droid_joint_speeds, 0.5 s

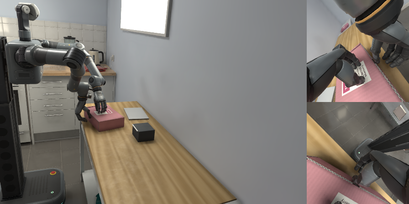R joints 86 60 -121 132 65 -52 -96, 400 -149 848, 55 9 -83, -81 -15 -56, 16, tips 17 31 123, 25 63 125, 6 63 124, -14 64 121. L joints 88 31 -111 83 -60 15 149, 482 -120 891, 3 -3 -100, -23 97 -3, 34, tips 17 -21 124, 26 -72 125, 6 -72 124, -15 -72 121. Torso joints 714. Base. Camera 254 -1598 1478, 38 87 -32, 92 -37 9

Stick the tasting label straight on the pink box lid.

[0.00, 0.00, 0.00, 0.00, 0.00, 0.00, 0.00, 0.84, 0.000, 0.000, 0.000, 0.000, 0.000, 0.000, 0.000, 0.000, 0.000, 0.000, 0.000, 0.000, 0.06, -0.01, -0.05, 0.06, -0.02, -0.05, 0.08, 0.65, -0.002, -0.003, -0.001, 0.000, 0.003, 0.000, 0.000, 0.000, 0.000, 0.001, 0.004, 0.000, 0.000, 0.000, 0.000, 0.000]
